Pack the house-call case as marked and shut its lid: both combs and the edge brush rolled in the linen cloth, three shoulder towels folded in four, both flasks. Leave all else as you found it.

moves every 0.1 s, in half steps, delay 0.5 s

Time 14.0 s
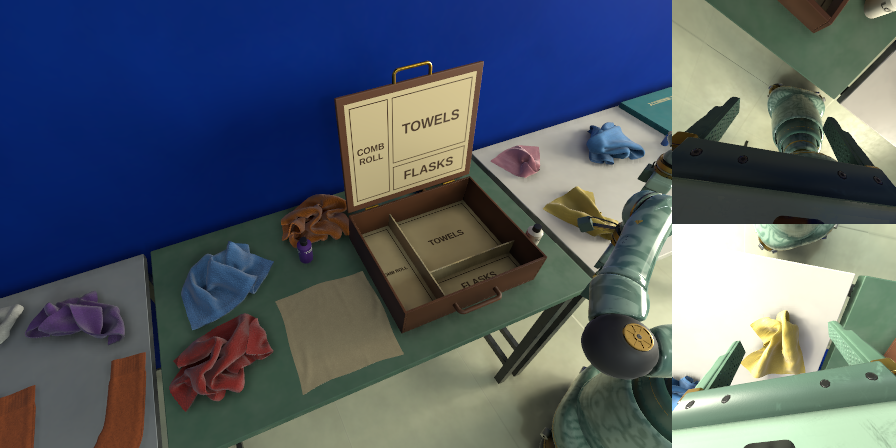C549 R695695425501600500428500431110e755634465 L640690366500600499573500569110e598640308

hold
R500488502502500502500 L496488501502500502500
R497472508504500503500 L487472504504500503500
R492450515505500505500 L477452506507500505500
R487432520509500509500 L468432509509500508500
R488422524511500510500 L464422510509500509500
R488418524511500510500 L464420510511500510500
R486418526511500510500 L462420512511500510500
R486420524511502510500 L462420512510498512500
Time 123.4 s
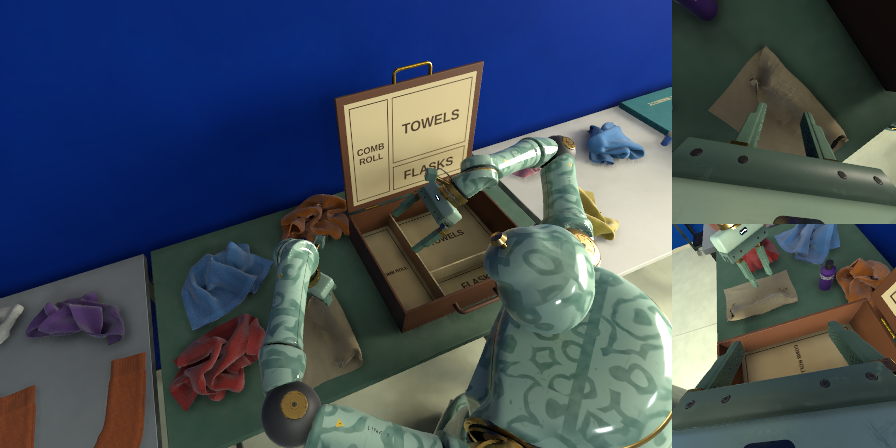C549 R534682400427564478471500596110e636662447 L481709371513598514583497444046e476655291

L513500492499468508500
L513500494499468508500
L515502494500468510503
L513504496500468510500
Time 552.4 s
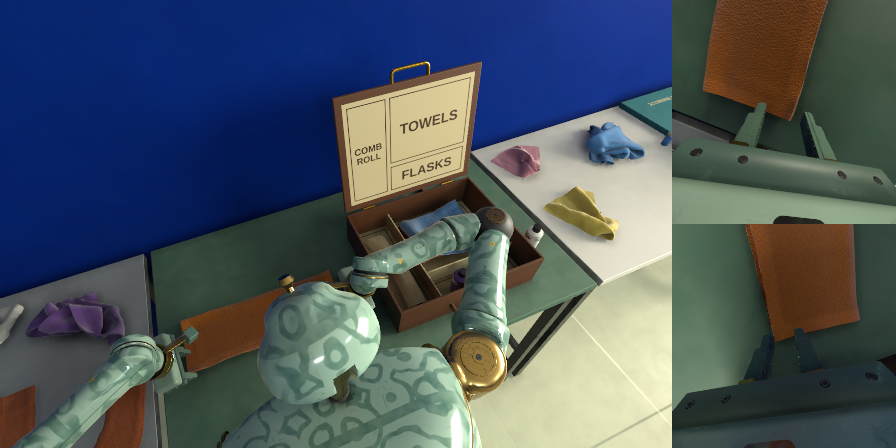C549 R495719372471595514464476590029e579663387 L403720336509595530543523413046e362670257

R504472515494498509500 L496500514493468495500
R506474513494498509500 L496498514495468495500
R510476516496498512500 L496498514495468495500
R512480514496496512504 L496498515493468495500
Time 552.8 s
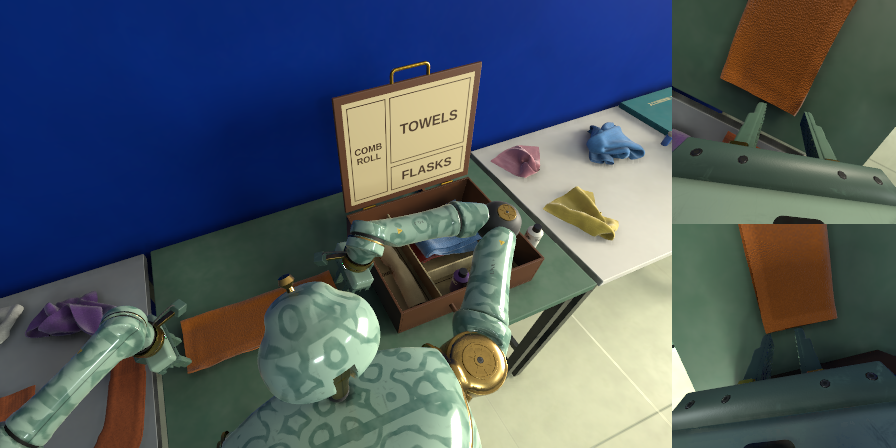C549 R494705377472596504463485592032e581657385 L402710339511597520560510420046e362665265

R512482514494496511500 L496500515493468495500
R512480514494498511504 L496500514493468495500
R514480514494498509500 L498500514495468493500
R516482515496498510500 L498498514495468493500
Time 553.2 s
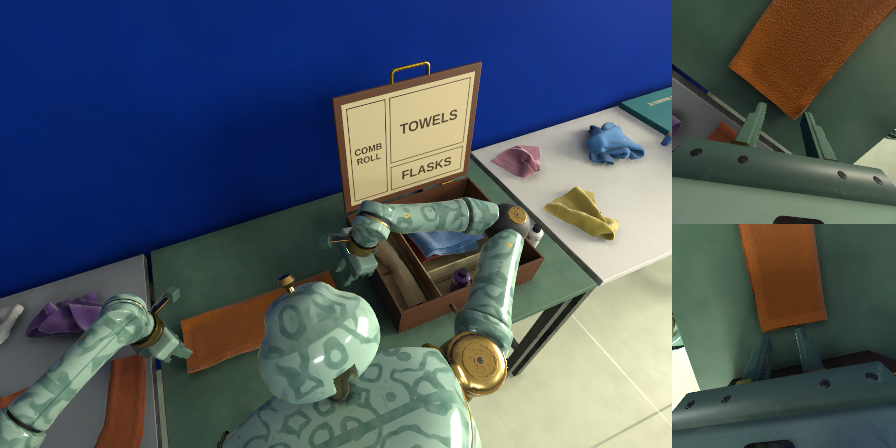C549 R495699380466594499462487592032e585658383 L400710342511598517577503436046e362663269

R518482515496498512500 L498498512493468495500
R520482517494496511503 L498498512493468495500
R521480520494496509500 L498500512495468495500
R521478520494496511500 L498500510495468495500
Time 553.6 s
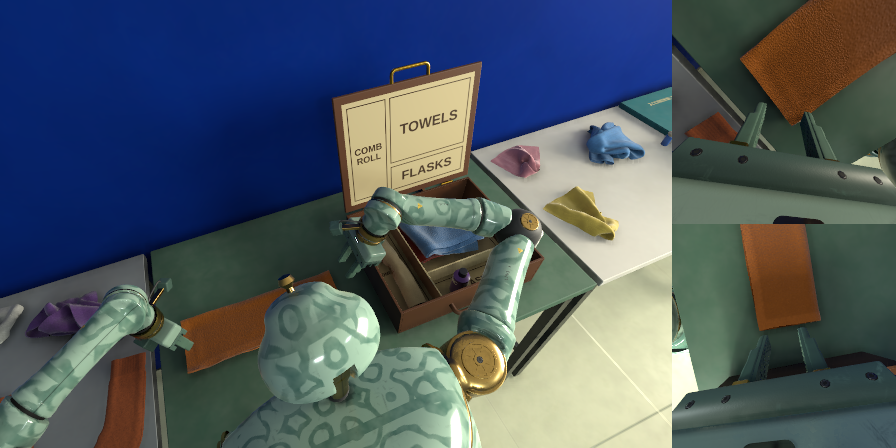C549 R497694384458591495462487591037e591660381 L399710345511598514590496457046e362662273

R523478520496496515500 L498502510493468495500
R527476523495496517506 L500506510493468495500
R530476525493496519500 L501512508492468497500
R536474528493494519503 L499516508492468497500
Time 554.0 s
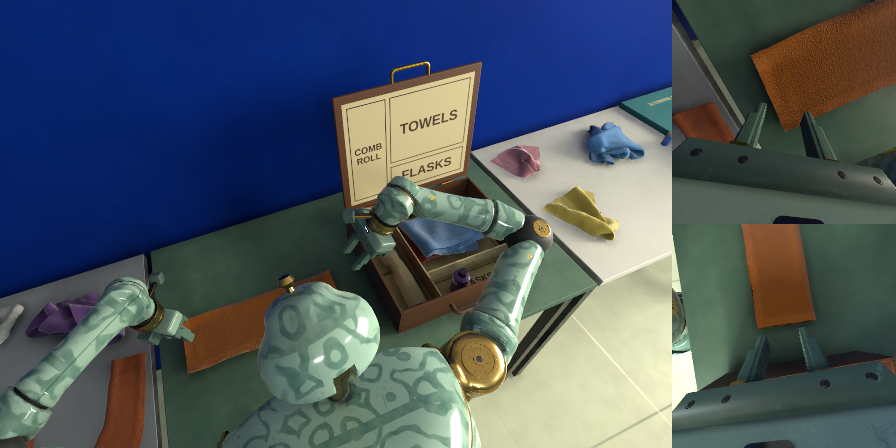C549 R501691387451587491461488591040e596662378 L399709348512599512598491480046e362660276

R542474531493494519500 L501520508493468495500
R538478526495496517500 L501520506493472495500e504492513
R529484521496496514500 L501516504494480497500e503494509
R520488513496498510500 L502508502498486500500
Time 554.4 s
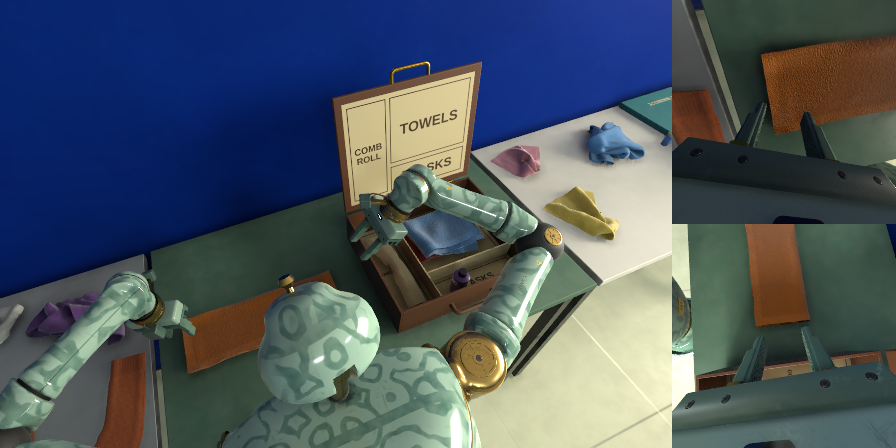C549 R506686392443581486459487590046e601664374 L399710351513599510599486505046e363659279

R507494505 L500504500498494500500
hold
hold
hold
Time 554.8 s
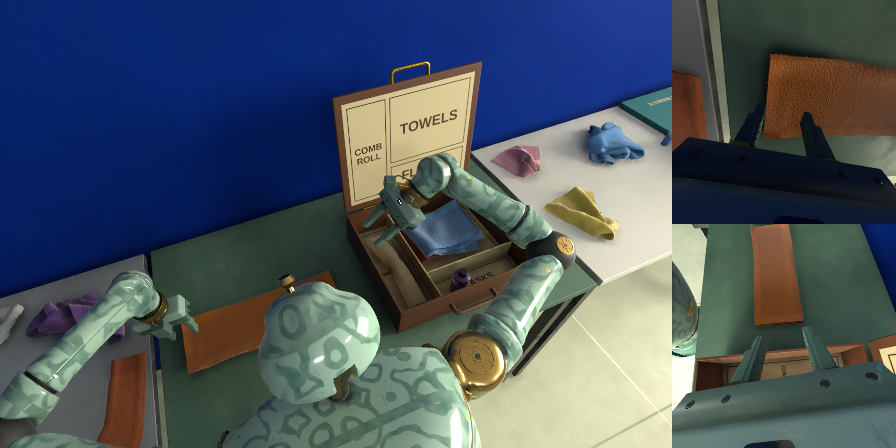C549 R514681398433571480458485590049e606666370 L399715353514599507595485528046e363659282

L500512498
L501528496
L499538494
L499540494
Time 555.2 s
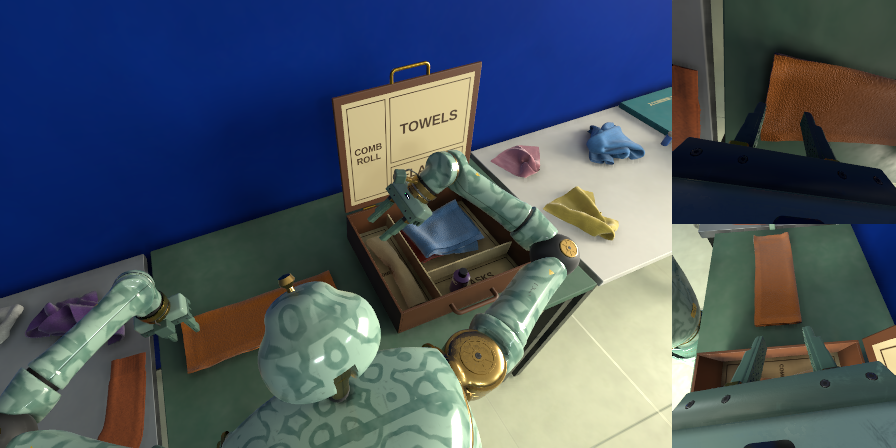C549 R517680400430568478458485589049e607666369 L398716353514599506593485534046e364658283

L500534498
L500528500
L500522498
L500516498
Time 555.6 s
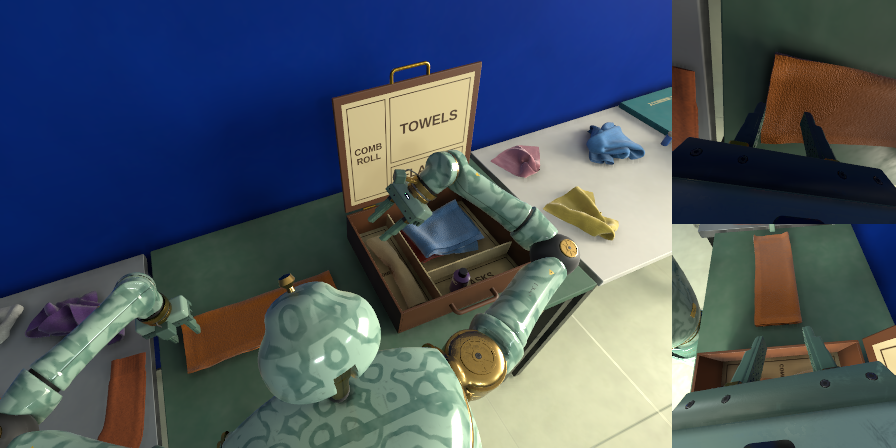C549 R517680400430568478458485589049e607666369 L399719353514599506593485534046e363660283

L500508500
L500504500
hold
hold
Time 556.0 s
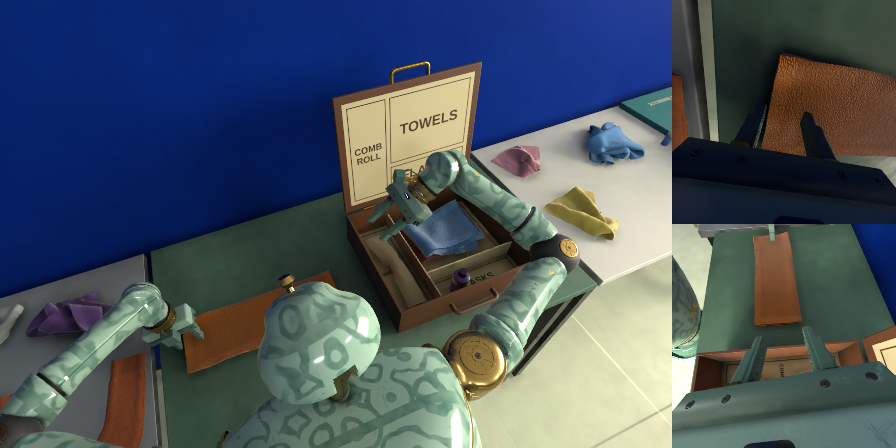C549 R517680400430568478458485589049e607666369 L398727352514599506593485534046e363663283

L500502500500500500494
hold
hold
L500502498502500498500
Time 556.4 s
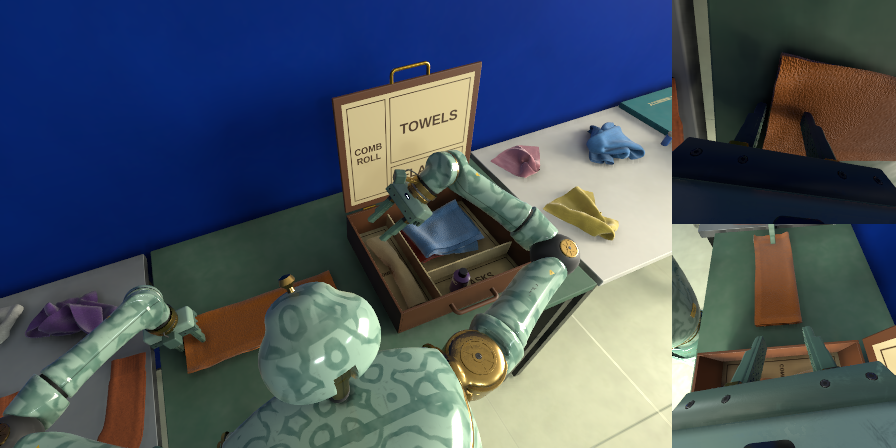C549 R517680400430568478458485589049e607666369 L398729352514599506593485534046e363664283

L500502498502500498494
hold
hold
hold
L500502500500500500494
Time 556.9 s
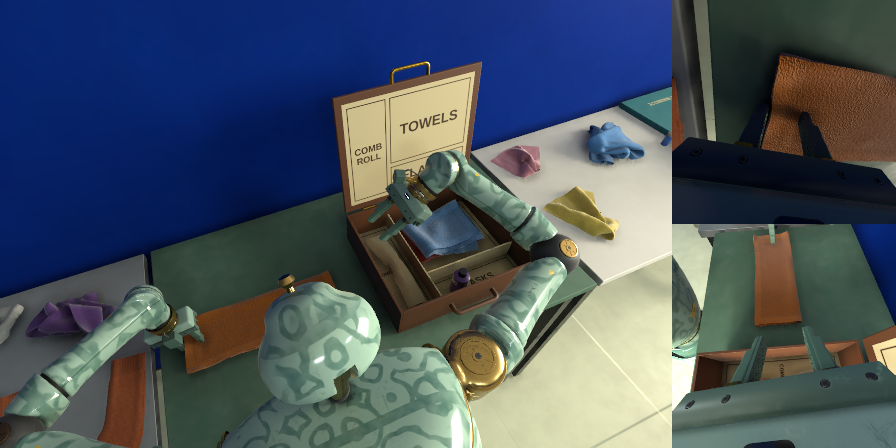C549 R517680400430568478458485589049e607666369 L398729352514599505593485534040e363664283

hold
hold
hold
L500500500500500500494
hold
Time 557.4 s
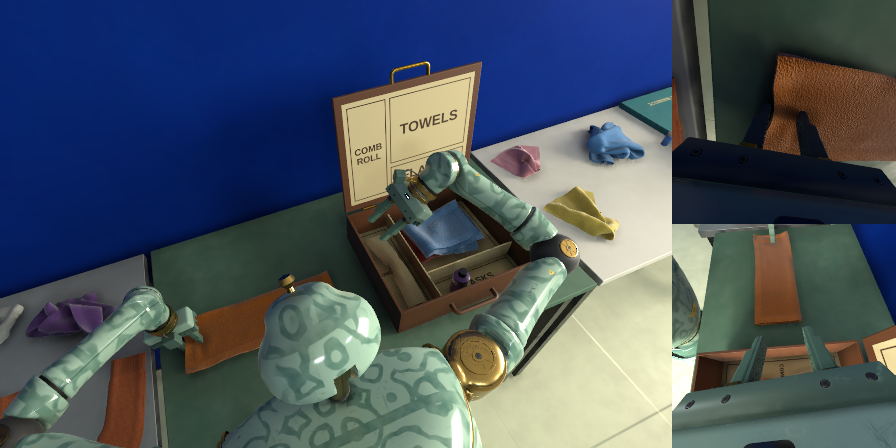C549 R517680400430568478458485589049e607666369 L398729352514599506593484534035e363664283

hold
hold
L500502498500500502494
hold
L500502500500500500500
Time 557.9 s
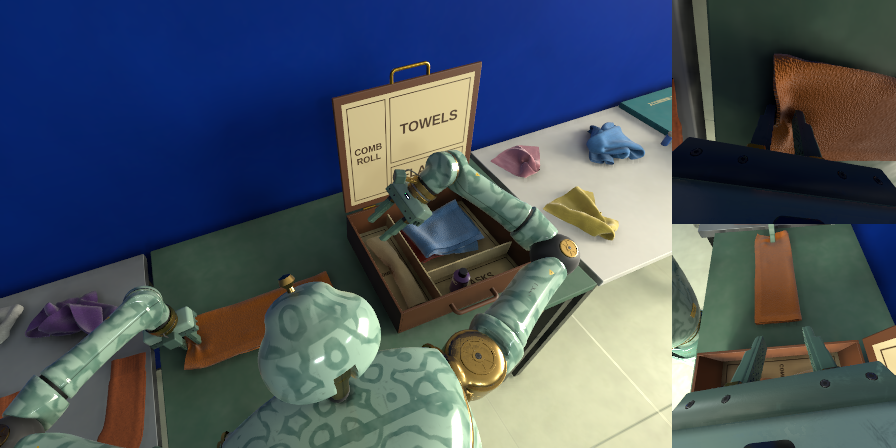C549 R517680400430568478458485589049e607666369 L398729352515599506593484534023e363664283

hold
L500502498500500500493
hold
hold
hold
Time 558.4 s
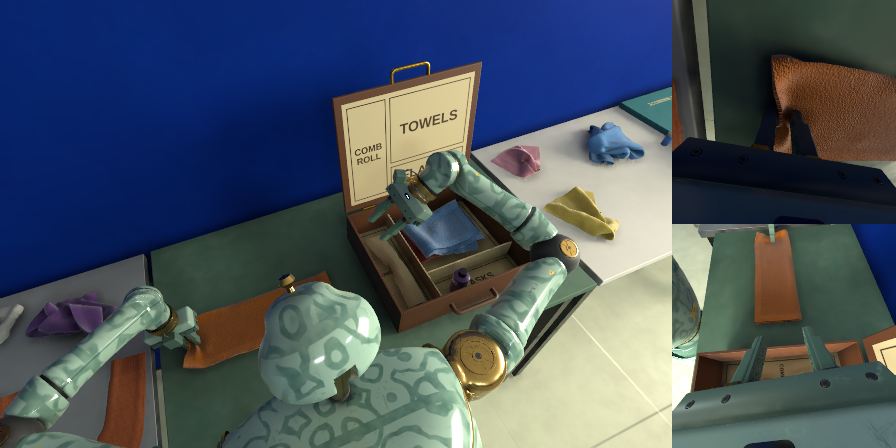C549 R517680400430568478458485589049e607666369 L399729352514599506593485534018e363664283

L498502498500500500495
hold
L500504500
hold
hold
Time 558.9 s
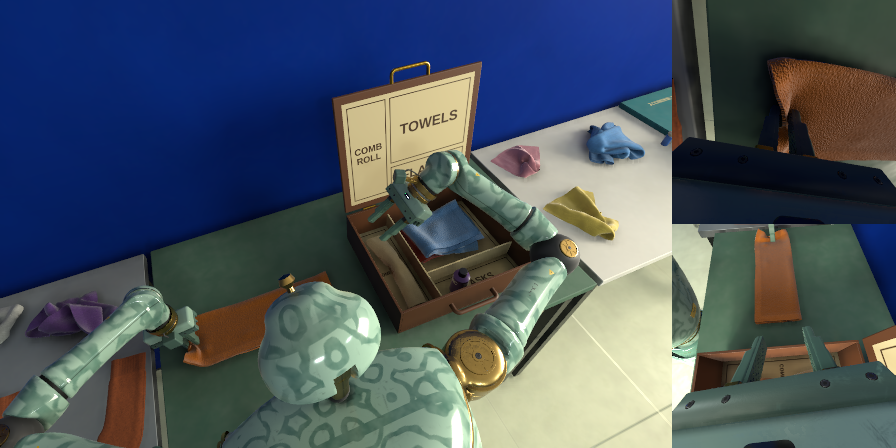C549 R517680400430568478458485589049e607666369 L399729352514599507593484534013e363664283

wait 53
L500496498
L500488498
L502480500
L506470501
L508466501
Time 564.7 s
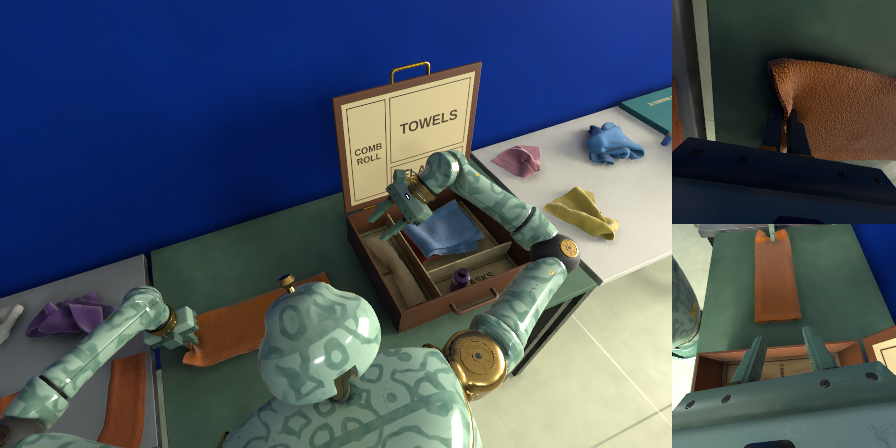C549 R517680400430568478458485589049e607666369 L398729352515599507593484534008e363664283

L508466501
L510466504
L512464504498500502500
L515464504
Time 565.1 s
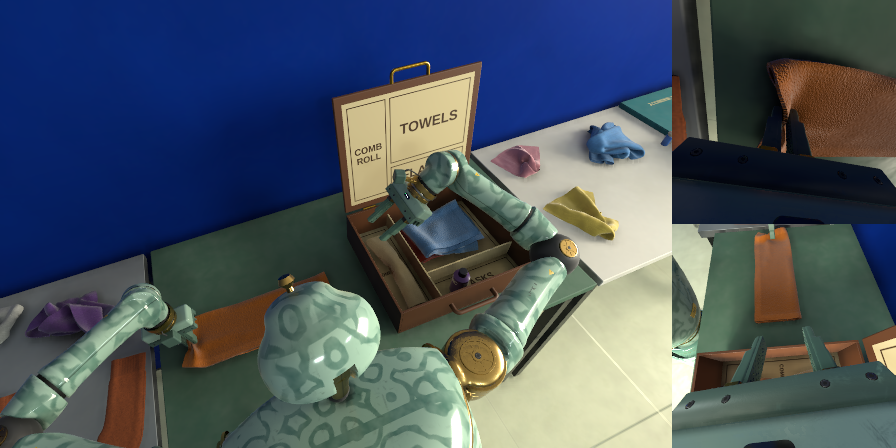C549 R517680400430568478458485589049e607666369 L399726352515599507593484534008e363663283

L519464507499500504500
L525464508499500504500
L529466509
L525470508500500502500
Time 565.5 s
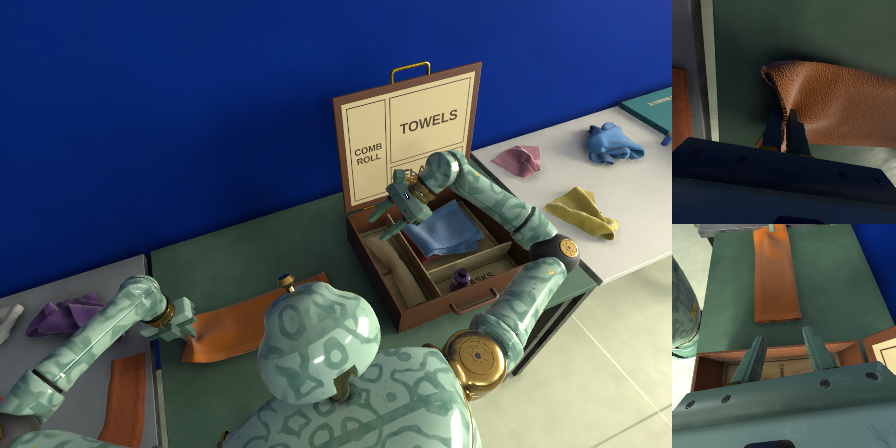C549 R516680400430568478458485589049e607666369 L401718353514599506593484534007e363660283

L517478505
L510488502
hold
hold
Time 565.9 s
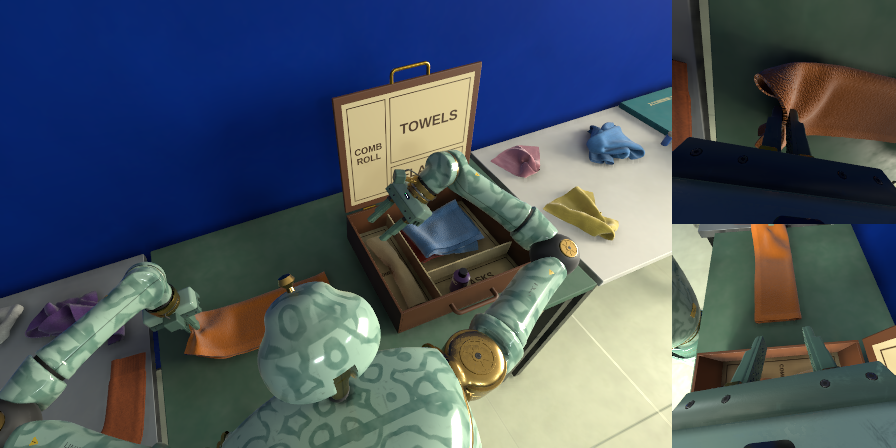C549 R517680400430568478458485589049e607666369 L405711355512599505593487534007e365656287

hold
hold
hold
hold
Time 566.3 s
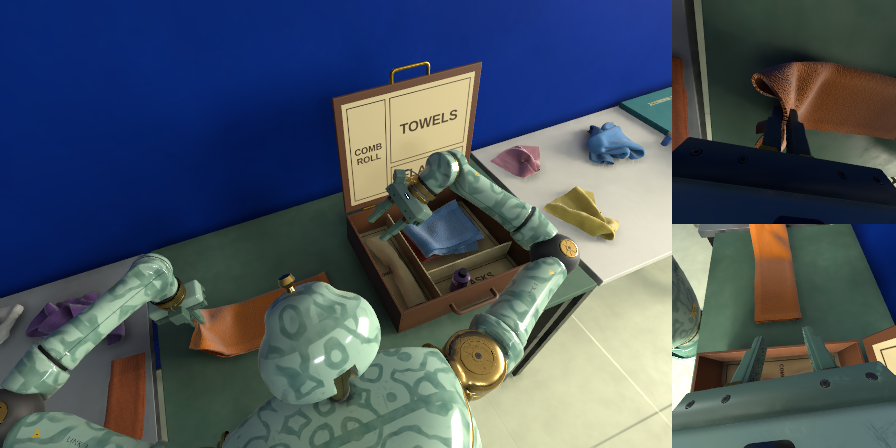C549 R516680400430568478458485589049e607666369 L408707356511599505593488534007e367652290

R504498501 L508492501498500502500
R508498501 L519484505497500504500
R512498502500500502500 L529476511499500504500
R512500502499500504500 L534472514499500506500
R514500504 L538472514497500506500
R514498504498498502500 L542474515497500506500e529460533
R514498504498500502500 L540476515497500506500e529466533
R512498504499500504500 L540478515499500506500e533470536
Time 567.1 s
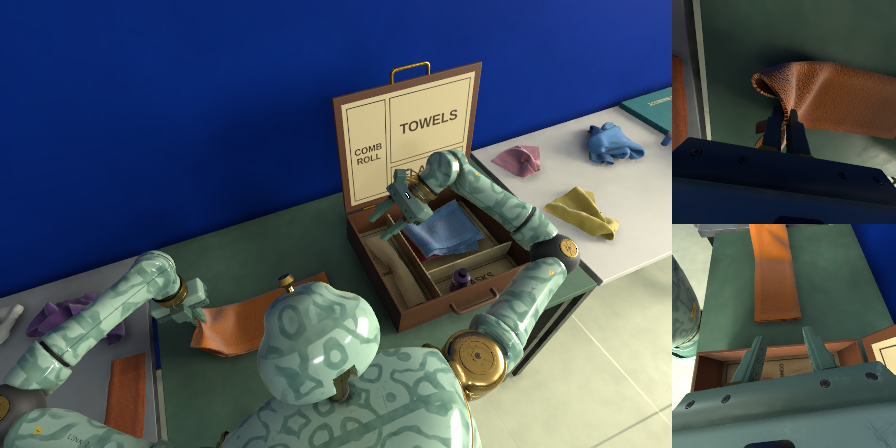C549 R517679401430568478458485589049e608666368 L410706356510599504593489534007e368651292

R512498504 L543484513499500506500e531474533
R514498504500500502500 L543490513497500506500
R514498504500500502500 L542492515497500506500
R514500504498500502500 L542498515497500506500
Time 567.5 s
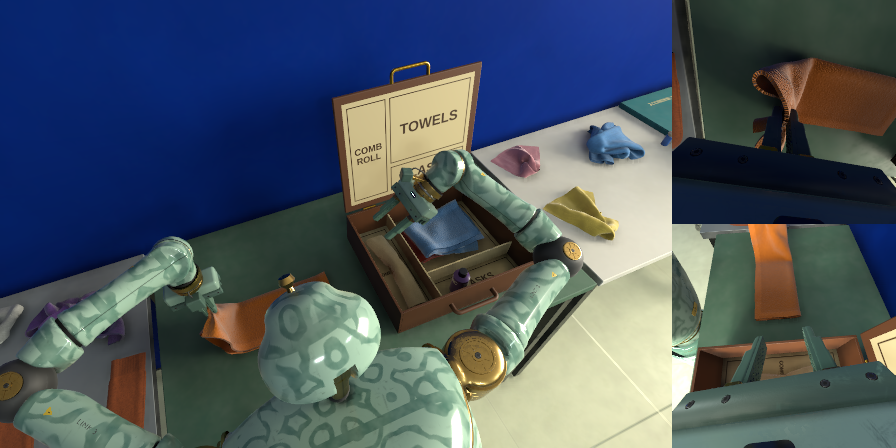C549 R520679402429566477458485589049e609667367 L418700360506600503594494534007e373644299

R514498502497500504500 L544500517499500508500
R514498502 L544502515499500508500
R516498503 L546502515497500506500
R516498503500500502500 L546502515497502506500
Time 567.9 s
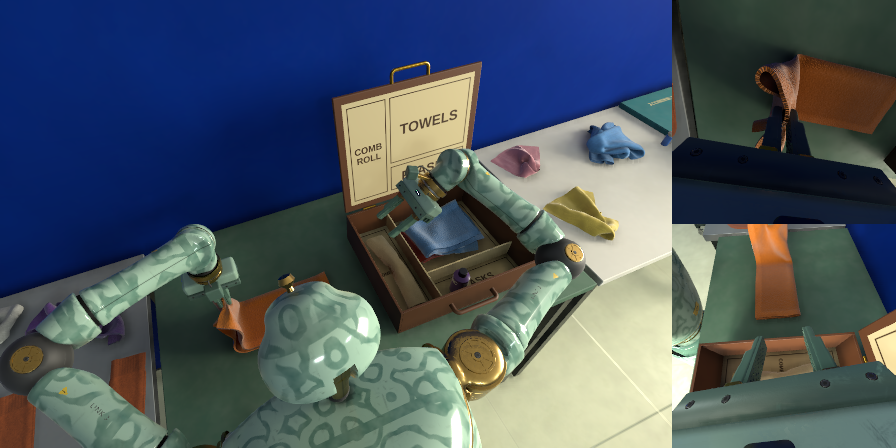C549 R523679403427565477458485589049e610667366 L427697363501600501594499535007e380638307

R514500502 L546504515497502508500
R514500500500498502500 L546504515499500508500
R512498500500498502500 L544506515499500508500
R510498500500500502500 L542506515497500506500
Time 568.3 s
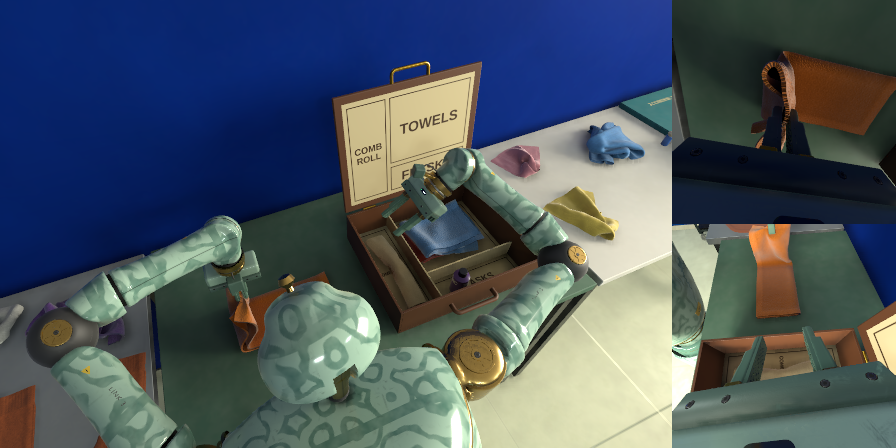C549 R526679404426563476458485590049e611668365 L436697367495600499594505535007e389634315

R508498499500500502500 L542508515497500506500
R506498499500500502500 L541508513499500508500
R502498500500500502500 L539508512499500508500
L537508512499500506500
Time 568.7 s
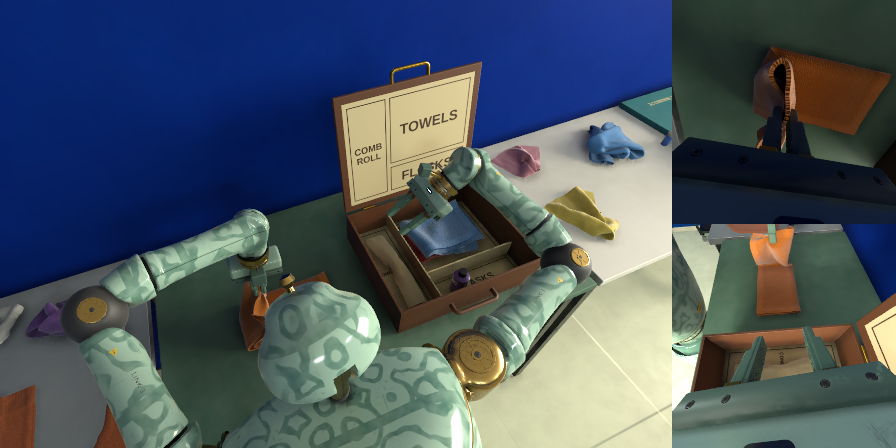C549 R529679404425562476458485589049e612668364 L446698370490599496593511534007e400632323

L535512512499500504500
L535516512497500504500
L535520512497500506500
L535520512499500506500
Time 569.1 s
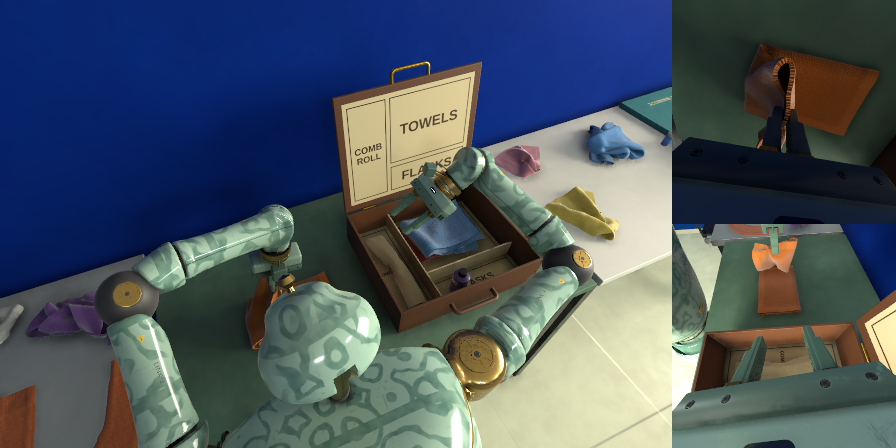C549 R530679404424561475458484589049e613668363 L455699374485599494593517534007e411632330

L533522509499500506500
L531522509499500504500
L529524509499500504500
L525522508499500506500e529532519
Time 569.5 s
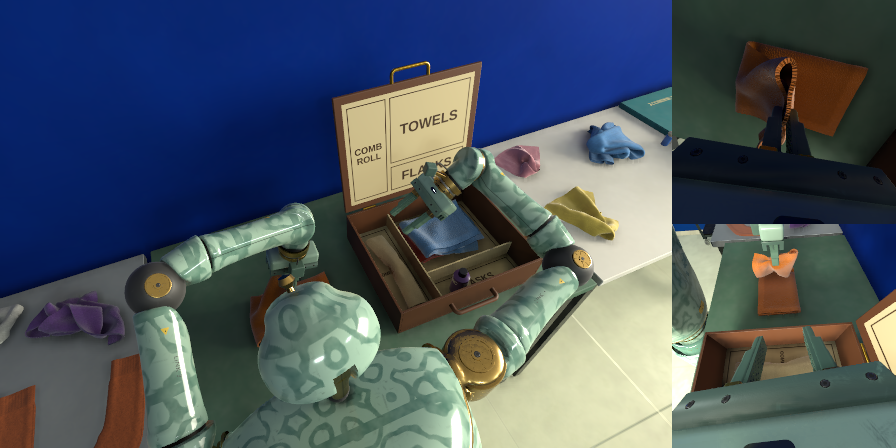C549 R530679405424560475458484589049e613668363 L462702377481598492592521533007e420633334

L523522508499500506500e527538519
L521522507499500504500e521538518
L519520505499500504500e524534516
L517520505499500506500e524532512
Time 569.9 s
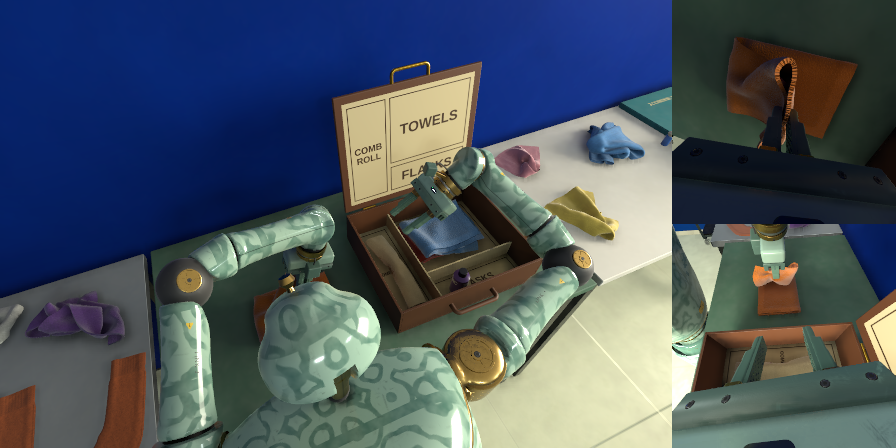C549 R530679405424560475458484589049e613668363 L470707379477597491591525533007e430637338

L515520504e520530511
L514520504497500504500e521530509
L512520504497500504500e523526508
L512518504499502504500e523524508
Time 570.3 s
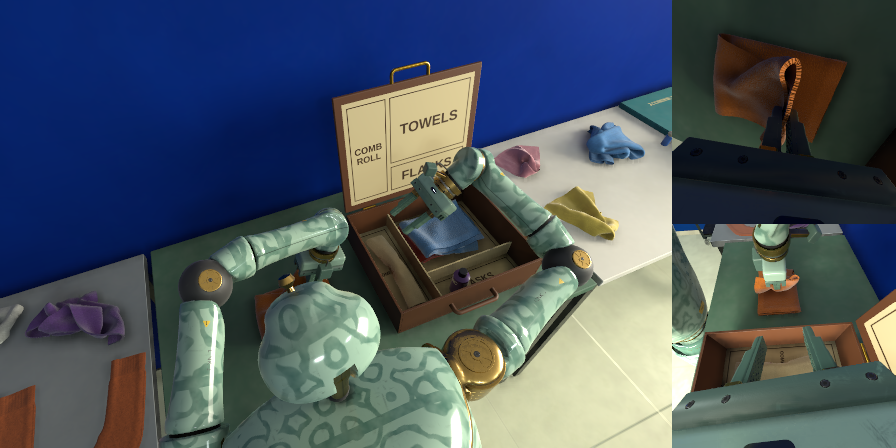C549 R530679405424560475458484589049e613668363 L475712381473596489590529533007e436644342

L508516501499502504500e515524506
L504512501499500504500e510520504
R500498498 Le504512503
hold
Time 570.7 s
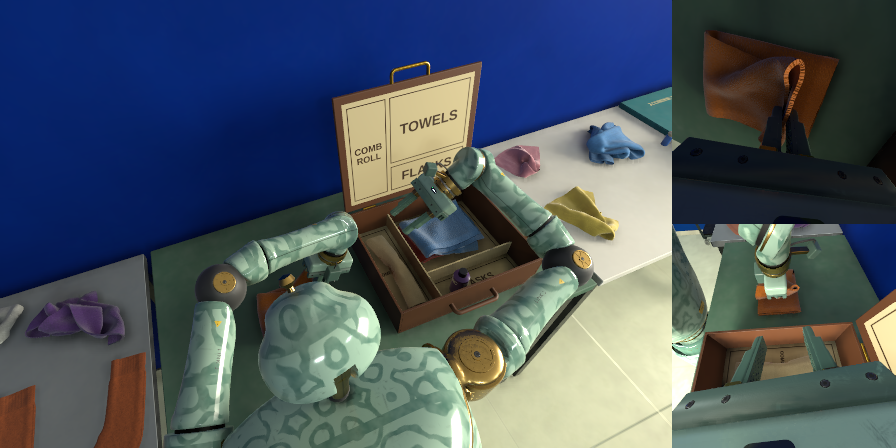C549 R530679405424560475458484589049e613668363 L478717383470594488589533533007e440651344

hold
hold
hold
L494492497
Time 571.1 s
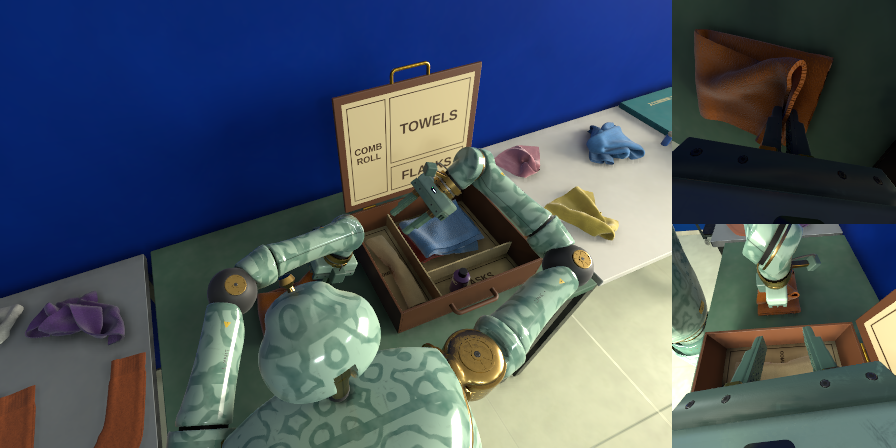C549 R530679405424560475458484589049e613668363 L480720383467593487588536532007e444655345

L487484494
L477474490500498498500
L472466487
L470464485
L468466485500498500500
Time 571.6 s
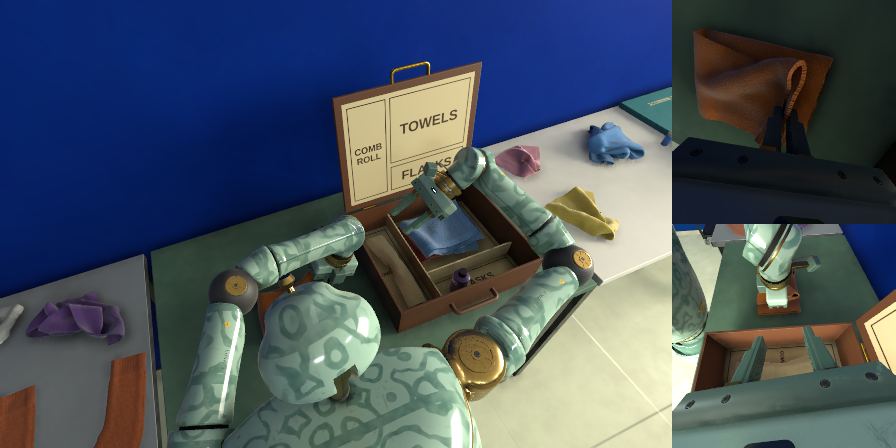C549 R531679405424560475458484589049e613668363 L480720383466593487588536532007e444656345

L468468487
L466470486502498500500
L464472484
L464472484
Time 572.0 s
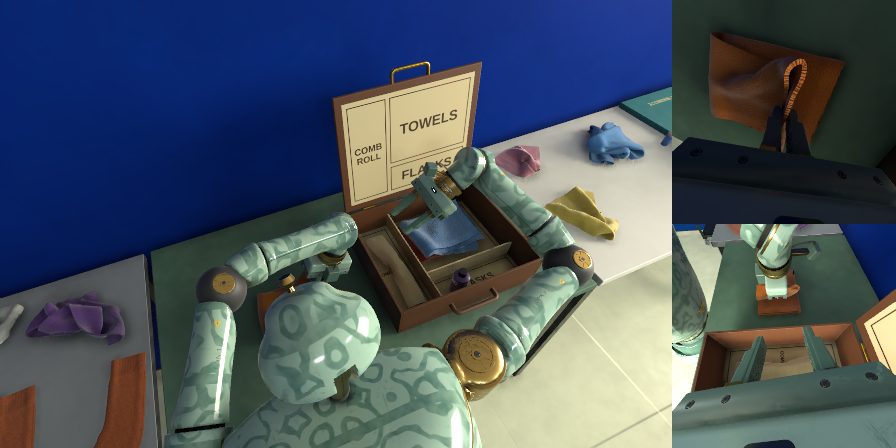C549 R531679405424560475458484589049e613668363 L476716382467594487588535533007e438652344

L464472484
L464474486
L462474486500498500500
L460476484
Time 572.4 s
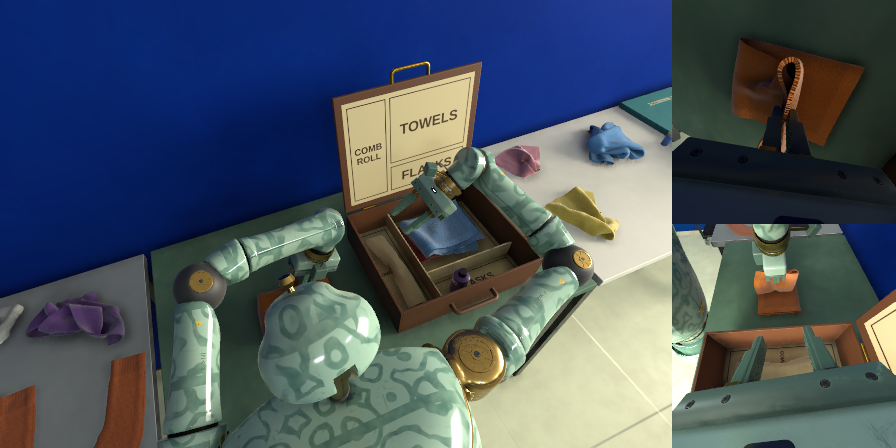C549 R531679405424560475458484589049e613668363 L469709379468594488588534534007e430645342

L460478484
L462478484
L468482487
L477488490
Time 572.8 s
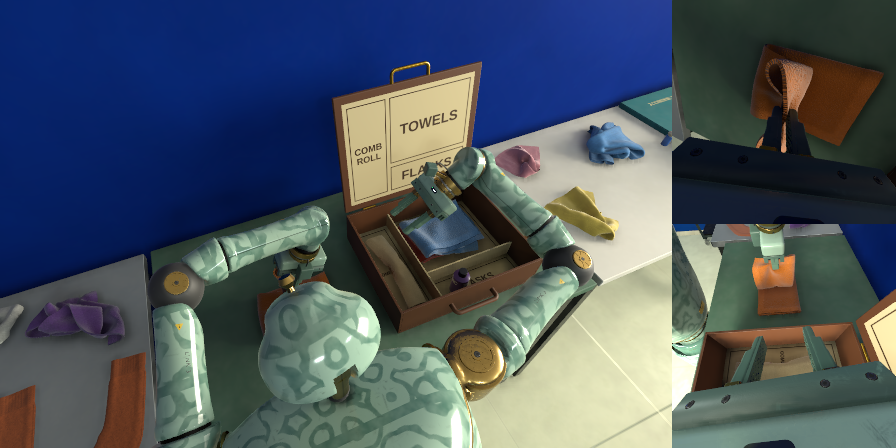C549 R531679405424560475458484589049e613668363 L461703376468594488588534534007e422640338

L487492494
hold
hold
hold
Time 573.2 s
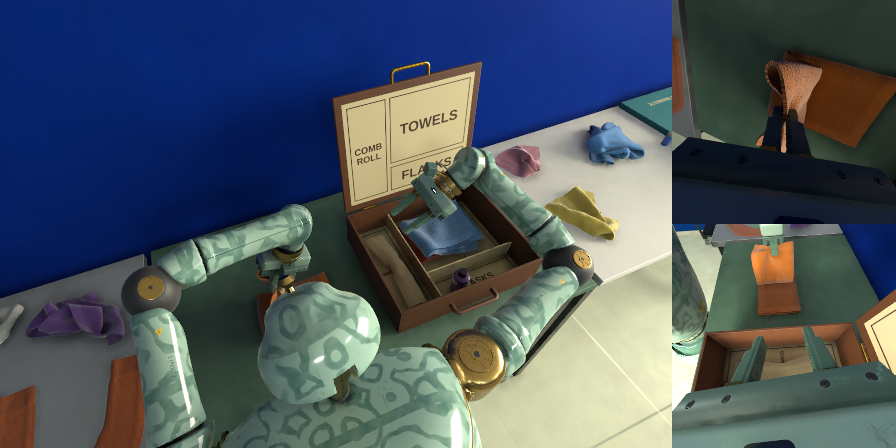C549 R531679405424560475458484589049e613668363 L452699373468594488587534535007e415636334

L510506502500498502500
L521512507499498504500e524512516
L533516511497500506500
L538520514497500506500
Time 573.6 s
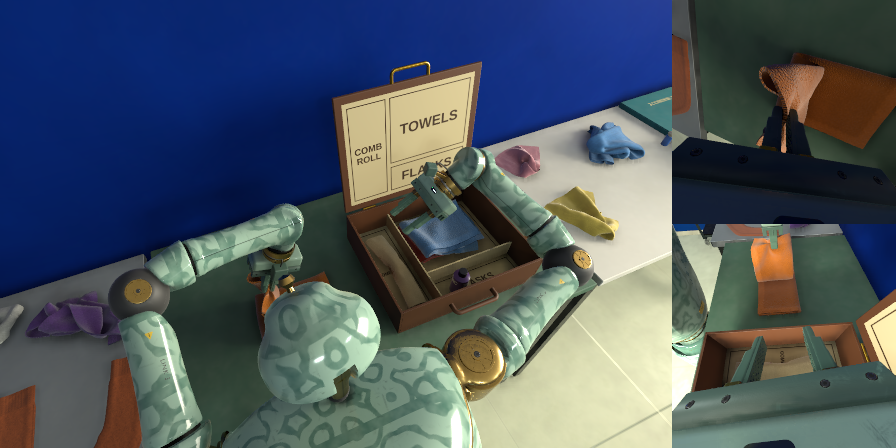C549 R531679405424560475458484589049e613668363 L449697371468594488587534535007e412635332

L538522514499500506500
L537524512499500506500
L537524512499500506500
L535524512499500506500
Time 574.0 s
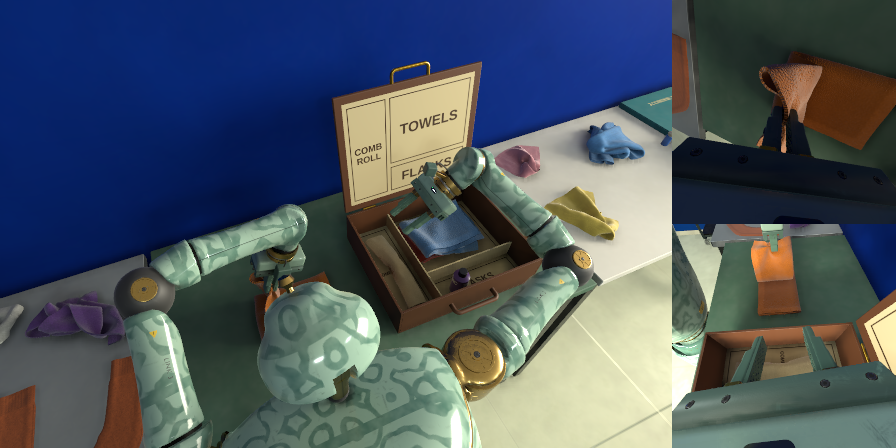C549 R530679404424560475458484589049e613668363 L451698372467593487586536535007e414636334

L533524511497500506500
L529524509497500506500
L527522508499502506500
L523522508499502506500
